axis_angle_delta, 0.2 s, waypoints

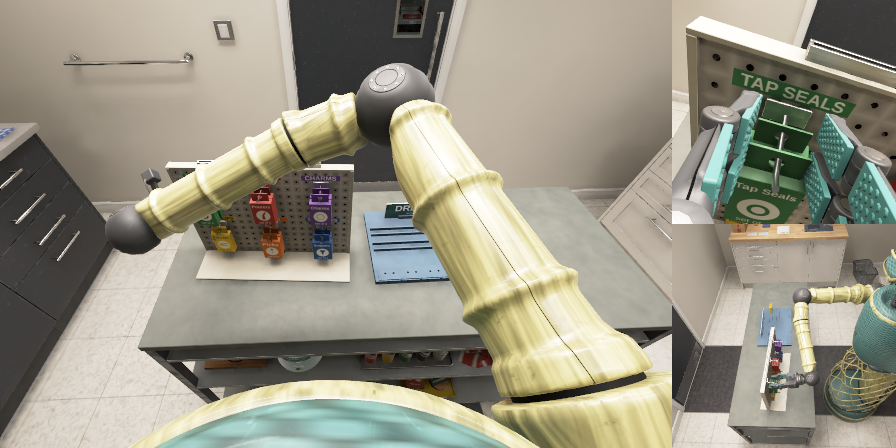R 689 368 312, 92 0 -39, 1 -100 1, 43. Base. Camera 130 3 796, 69 2 -73, 3 -100 0

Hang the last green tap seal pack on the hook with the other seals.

position: 0.4 -0.1 -0.2; rotation: 0.02 -1.00 0.00 1.7; gripper: 4.1
base: 0.0 0.0 0.0
